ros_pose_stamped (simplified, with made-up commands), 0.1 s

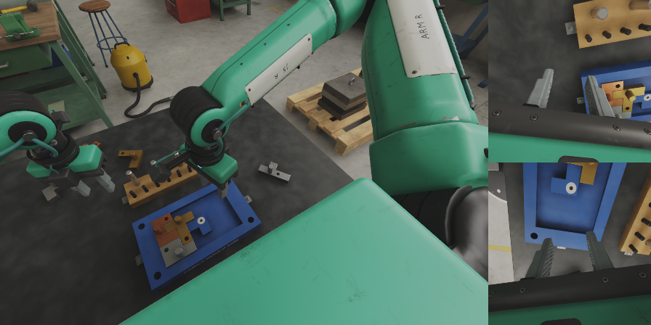R 370 -102 155, 1 1 -100, 93 36 1, 45. L 507 134 148, 1 0 -100, -33 -94 0, 45. Base. Camera 121 -37 572, 52 -31 -79, -50 -86 0
right_pose: {position: {x: 0.3696, y: -0.1023, z: 0.1549}, orientation: {x: -0.566, y: -0.824, z: -0.006, w: 0.000}}
right_gripper: {position: 0.0453}
left_pose: {position: {x: 0.5068, y: 0.1344, z: 0.1484}, orientation: {x: -0.986, y: 0.169, z: -0.003, w: 0.000}}
left_gripper: {position: 0.0449}
base: {forward: 0.0000, left: 0.0000, turn_left: 0.000}

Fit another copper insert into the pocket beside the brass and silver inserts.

right_pose: {position: {x: 0.3693, y: -0.1029, z: 0.1549}, orientation: {x: -0.566, y: -0.824, z: -0.006, w: 0.000}}
left_pose: {position: {x: 0.5064, y: 0.1338, z: 0.1486}, orientation: {x: -0.986, y: 0.169, z: -0.003, w: 0.001}}
base: {forward: -0.0122, left: 0.0099, turn_left: -0.098}
